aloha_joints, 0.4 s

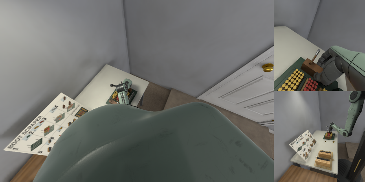R joints 19 -1 104 -18 -68 41, 549 -202 61, 15 6 -99, 55 -83 3, 24, tips 19 33 149, 27 77 150, 5 76 150, -17 74 146. Torso joints 724. Base. Camera 83 -35 890, 39 -25 -89, -55 -83 0
[0.339, -0.013, 1.824, -0.305, -1.184, 0.719, 0.21, 0.019, 0.033, 0.149, 0.027, 0.077, 0.150, 0.005, 0.076, 0.150, -0.017, 0.074, 0.146, 0.724, 0.000, 0.000, 0.000]

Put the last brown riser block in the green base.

[0.340, -0.012, 1.827, -0.305, -1.187, 0.718, 0.24, 0.019, 0.031, 0.149, 0.028, 0.079, 0.150, 0.005, 0.078, 0.150, -0.017, 0.076, 0.146, 0.724, 0.000, 0.000, 0.000]
